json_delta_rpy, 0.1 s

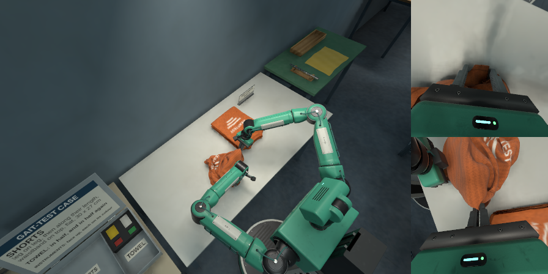R 625 -173 957, -1 26 -97, 100 -1 -1, 4. L 511 -41 818, 1 0 -100, -13 99 0, 52. Base. Camera 182 487 2240, 44 -36 -82, -68 -73 -4

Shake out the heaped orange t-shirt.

{"right": {"grip": 0.00}, "left": {"position": {"x": 0.0, "y": 0.1, "z": -1.1}}}
